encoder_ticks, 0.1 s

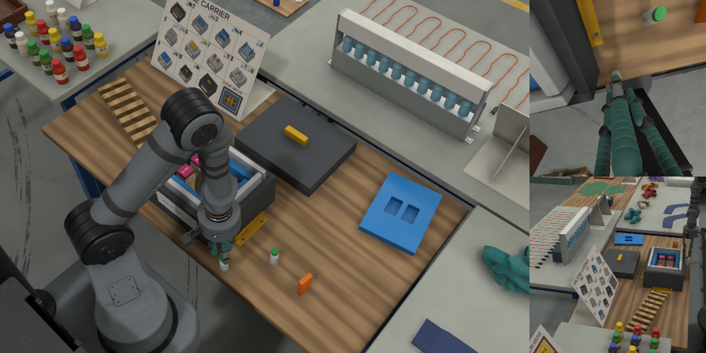R joints -69 85 43 137 -1 0 -45, 363 78 90, 0 0 -100, 50 -86 0, 30. Torso joints 814. Base. Camera -87 -429 1345, 45 38 -81, 66 -75 2
1258,3015,2536,3607,2036,2046,1542,30,814,0,0,2048

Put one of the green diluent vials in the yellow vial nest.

1252,3022,2555,3601,2048,2032,1535,30,814,0,0,2048
